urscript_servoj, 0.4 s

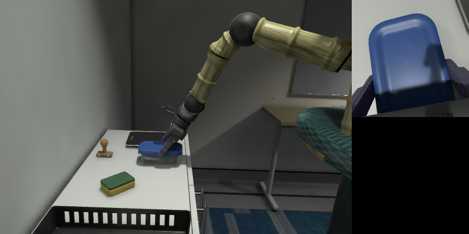R joints -64 69 -8 86 102 22 56, 339 588 58, 0 54 -84, 100 -1 0, 97. Torso joints 792. Camera -590 546 479, 95 -1 -30, 0 -100 4
servoj([-1.1234, 1.1978, -0.1429, 1.4995, 1.7864, 0.3834, 0.9848])
rq_move(30)
set_torso([0.792])

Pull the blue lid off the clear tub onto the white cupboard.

servoj([-1.1348, 1.0461, -0.1590, 1.5777, 1.5951, 0.3862, 1.1784])
rq_move(53)
